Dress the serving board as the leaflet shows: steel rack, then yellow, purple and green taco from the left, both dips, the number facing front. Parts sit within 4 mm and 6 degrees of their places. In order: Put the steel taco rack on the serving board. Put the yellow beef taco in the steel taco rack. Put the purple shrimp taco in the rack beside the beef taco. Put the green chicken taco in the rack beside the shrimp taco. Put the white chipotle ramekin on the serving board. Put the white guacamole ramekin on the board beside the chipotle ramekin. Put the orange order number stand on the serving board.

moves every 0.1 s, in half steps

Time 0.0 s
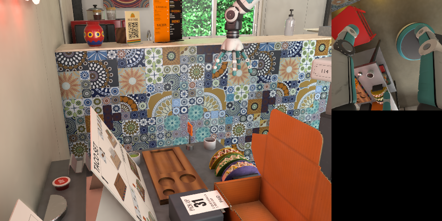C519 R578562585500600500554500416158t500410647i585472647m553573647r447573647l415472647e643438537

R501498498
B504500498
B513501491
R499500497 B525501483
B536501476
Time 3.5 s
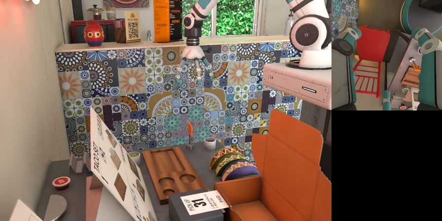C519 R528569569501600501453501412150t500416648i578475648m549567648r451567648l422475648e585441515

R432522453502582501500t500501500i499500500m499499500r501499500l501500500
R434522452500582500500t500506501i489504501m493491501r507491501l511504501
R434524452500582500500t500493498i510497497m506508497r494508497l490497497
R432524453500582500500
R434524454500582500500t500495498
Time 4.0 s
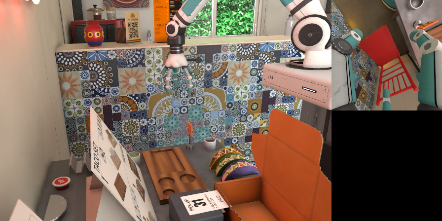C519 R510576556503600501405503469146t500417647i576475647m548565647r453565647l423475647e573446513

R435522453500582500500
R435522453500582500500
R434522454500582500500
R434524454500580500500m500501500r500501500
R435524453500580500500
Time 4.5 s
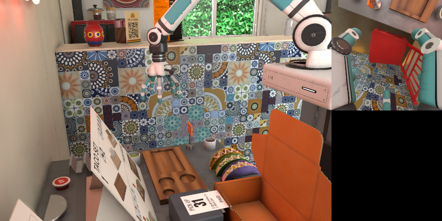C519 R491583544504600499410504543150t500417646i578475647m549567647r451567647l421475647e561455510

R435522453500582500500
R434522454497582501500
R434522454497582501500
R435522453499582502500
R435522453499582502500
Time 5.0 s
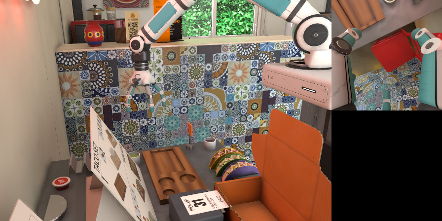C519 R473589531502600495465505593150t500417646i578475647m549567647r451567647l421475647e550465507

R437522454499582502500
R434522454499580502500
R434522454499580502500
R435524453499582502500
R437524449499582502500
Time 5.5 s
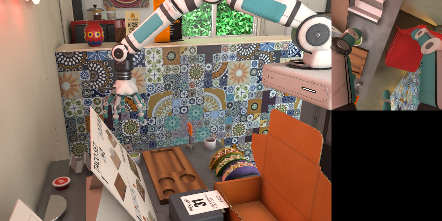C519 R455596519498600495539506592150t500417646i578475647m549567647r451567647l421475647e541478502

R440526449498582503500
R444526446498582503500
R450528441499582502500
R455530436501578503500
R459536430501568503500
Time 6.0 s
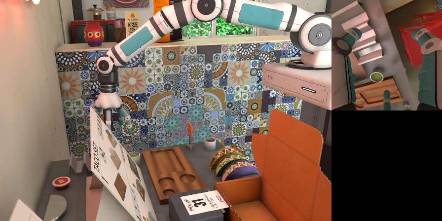C519 R440604503494600497591507541150t500417646i578475647m549567647r451567647l421475647e534492494

R466538427501552503500
R476536429499528502500
R486528439499510502500
R496516465
hold
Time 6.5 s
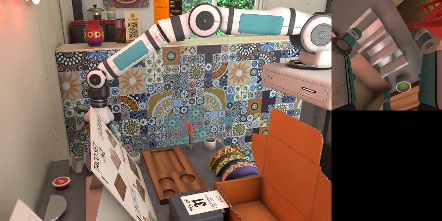C519 R435612488493600498597507524150t500417646i578475647m549567647r451567647l421475647e531504485

R502498501
hold
R503502499
R505524496
R510548492
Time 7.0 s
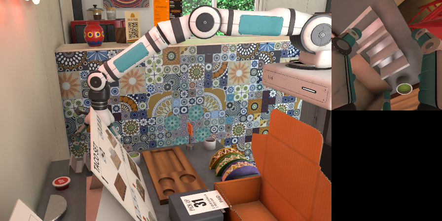C519 R435616488493600498597508524150t500417646i578475647m549567647r451567647l421475647e531505485

R509556494
R504548498
R504540500
R504528500
R503514499
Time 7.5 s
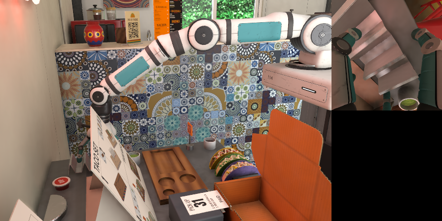C519 R436627487493600498597508524150t500417646i578475647m549567647r451567647l421475647e530514485

hold
hold
Rt500502500i499500500m499499500r501499500l501500500
R502498501t500506500i495501500m497496500r503496500l505501500
Rt500509500i492503500m495493500r505493500l508502500
Rt500510500i490503500m494492500r506492500l510503500
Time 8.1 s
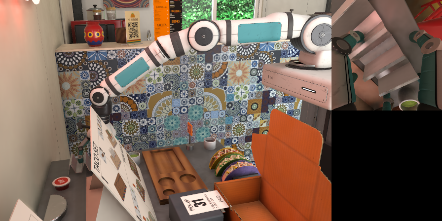C519 R436628487493600498597508524140t500422646i574476647m546563647r454563647l426476647e530515485

Rt500501501i490503500m494492500r506492500l510503500
Rt500493500i490503500m494491500r506491500l510504500
Ri490504500m501500500r499500500l510504500
Ri489504500r498502500l511504500
Rt500505500i499500500m499498500r501498500l501500500
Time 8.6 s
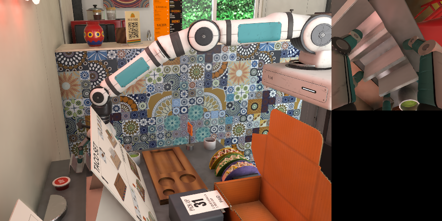C519 R436628487493600498597508524133t500419647i557482647m542557647r458557647l443482647e530515485

Rt500520501i484505498m485480499r515480499l516505498
Rt500507500i499500500m499500500r501500500l501500500
Rt500504500i497501500m502502500r498502500l503501500
Rt500518500i487504498m492486499r508486499l513504498
Rt500531499i468510491m478467493r522467493l532510491
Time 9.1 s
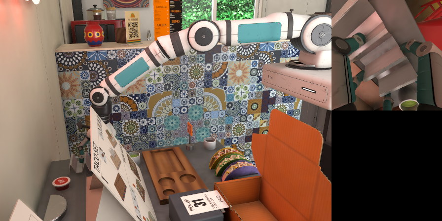C519 R436628487493600498597508524120t500425646i550485646m537553647r463553647l450485646e530515485

Rt500543495i455514481m469455484r531455484l545514481
Rt500546494i465508485m473459485r527459485l535508486
Rt500545495i469507487m478460486r522460486l531507487
Rm481460487r518460487
Rm482459487r518459487
hold
Rm483459487r517459487
hold
Rm484459488r515458488l530508488
R502494501
Rm485458488r514458488
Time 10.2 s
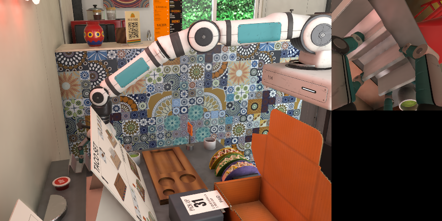C519 R436628487493600498597507524112t500423645i541488645m530549646r470549646l459488645e530515485

R502494501
Rm487458487r514458487
hold
Rt500545496m488458488r512458488
R504488500
R504474500
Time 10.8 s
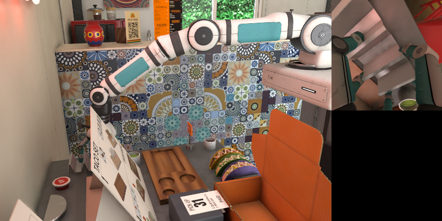C519 R436627487493600498597507524112t500423645i540487645m530548646r470548646l459487645e530514485

R508458510499492502500i470509487m490458488r511458488l530510487
R516444527499478502500
R525440544500468500500i470510487m491458488r510458488
R529448556500464500500
R532456562500462500500m492458488r508457488
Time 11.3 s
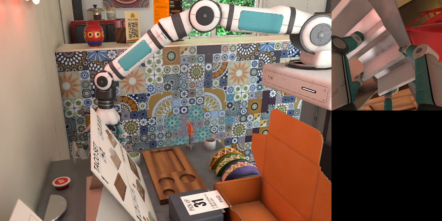C519 R441614495493600496590508544112t500423645i540487645m531548646r470548646l459487645e532499489

R533460565500462500500
R535460562500464500500
R542462557500464500500m493457488r507457488
R549462550500464500500
R560466540500464500500t500546496m494457488r506457488l530511487
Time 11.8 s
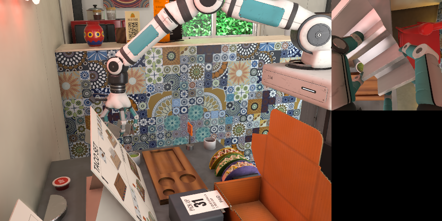C519 R451605511494600494569508572112t500422645i540487645m531548646r469548646l459487645e537485498

R568468523500464500500
R575472509500464500500m495457488r505457488
R576478495500462500500
R578482485501462498500m496457488r504457488
R574486473501464498500
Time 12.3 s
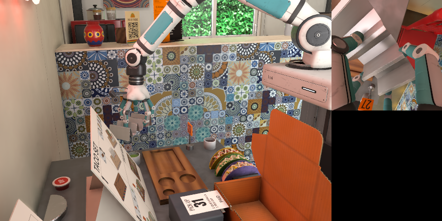C519 R470599513496600493540508591112t500422645i540487645m531548646r469548646l459487645e546468499

R566490459500464500500m497456488r503456488
R558494449500464500500
R548496438500464500500
R538498432498464499500i470511487m499456488r502456488
R528502425498464499500
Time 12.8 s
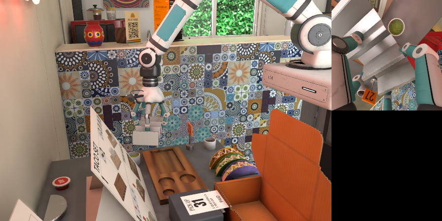C519 R484598499499600493507507599112t500422645i540487645m531548646r469548646l459487645e551459492

R519504424498464499500
R513506423500462500500
R508506427500468500500
R506506430498476499500
R503504450498486499500
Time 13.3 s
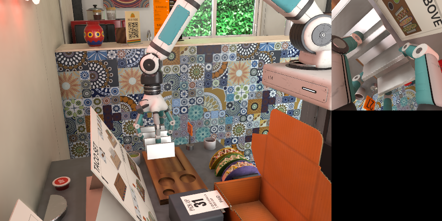C519 R487600478501600494477507597112t500422645i540487645m531548646r469548646l459487645e551459482

R502500478497494501500
R502498497
hold
hold
hold
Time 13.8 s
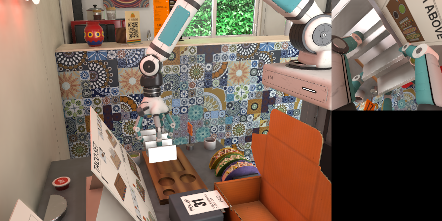C519 R487601475501600493475507596112t500422645i540487645m531548646r469548646l459487645e550459481

hold
R502498501
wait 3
Ri469510487m499457488r502457488l531511487 B498497500
B491489500
B483477500
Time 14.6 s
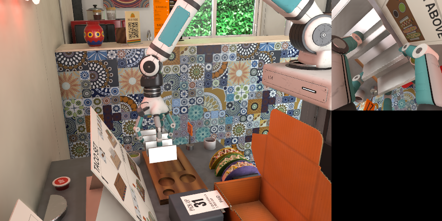C519 R488601477501600493475507596112t500422645i540486645m531548646r469548646l459487645e551459483

B476468500
R504496509 B473463500
B473464499
B478470500
B485481500
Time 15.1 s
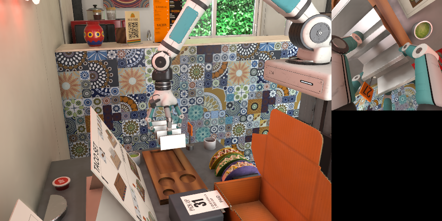C519 R497601499501600492475508596112t500422645i540486645m531548646r469548646l459487645e559459503

B494492500
hold
hold
hold
R504496505500500500500
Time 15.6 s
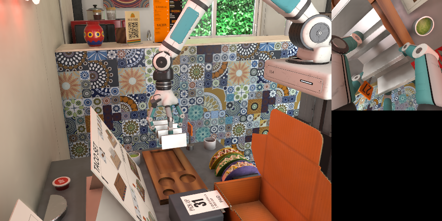C519 R497601500501600493475507596112t500422645i540486645m531548646r469548646l459487645e560459506

hold
hold
hold
R502512501
R502530501
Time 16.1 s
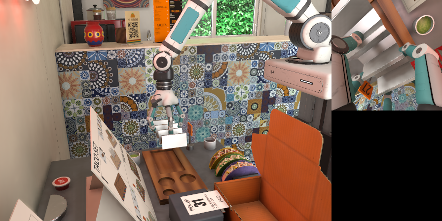C519 R497602500501600493475507596112t500422645i540486645m531548646r469548646l460487645e560460506

R500544500i469509487m498458489r501458488l531510487
R498550499
R501548498
R503540499
R503520499
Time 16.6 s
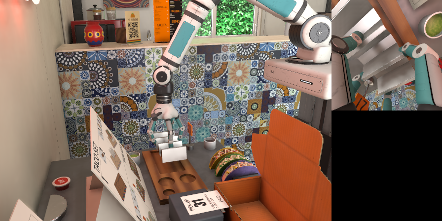C519 R497615500502600493475507596112t500422645i540486645m531548646r469548646l460486645e554468505

R502504501
hold
hold
R510478511
R520456524
R531438541
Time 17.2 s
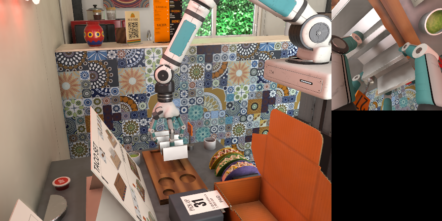C519 R499612502501600493474507596112t500422645i540486645m531548646r469548646l460486645e556465507

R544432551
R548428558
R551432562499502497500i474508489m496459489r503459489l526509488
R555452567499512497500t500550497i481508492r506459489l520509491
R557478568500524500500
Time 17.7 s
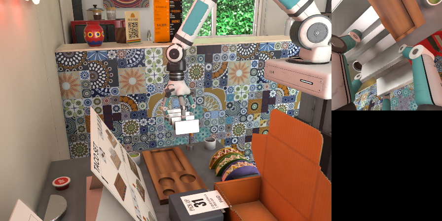C519 R511596518501600493478507597115t500419644i534486644m534546646r465547646l466486644e569450514

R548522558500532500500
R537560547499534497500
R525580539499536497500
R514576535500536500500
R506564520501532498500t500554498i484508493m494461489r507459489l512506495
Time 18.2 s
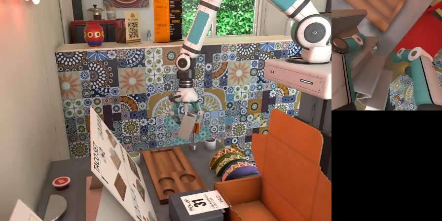C519 R519610530499600492510508599094t500432646i522492640m533518640r463547646l470488643e565457524

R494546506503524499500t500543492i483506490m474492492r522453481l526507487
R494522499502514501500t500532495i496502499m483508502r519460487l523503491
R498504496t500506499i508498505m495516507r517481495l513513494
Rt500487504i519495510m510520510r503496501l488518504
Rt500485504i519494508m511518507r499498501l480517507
